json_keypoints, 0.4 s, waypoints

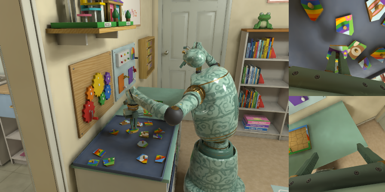R 391 -397 298, 56 0 -83, 0 -100 0, 110. L 441 467 83, -1 2 -100, -68 -73 -1, 9. Base. Camera -98 1433 686, 41 -85 -34, -90 -43 -1
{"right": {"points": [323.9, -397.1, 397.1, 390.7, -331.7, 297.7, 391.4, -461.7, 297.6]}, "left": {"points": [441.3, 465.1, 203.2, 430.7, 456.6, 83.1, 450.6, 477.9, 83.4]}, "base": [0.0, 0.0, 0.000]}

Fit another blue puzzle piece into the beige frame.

{"right": {"points": [323.8, -397.3, 397.1, 390.7, -331.8, 297.8, 391.4, -461.8, 297.7]}, "left": {"points": [483.3, 319.7, 202.2, 474.5, 316.2, 82.2, 491.9, 326.2, 82.3]}, "base": [0.3, -0.1, -0.001]}
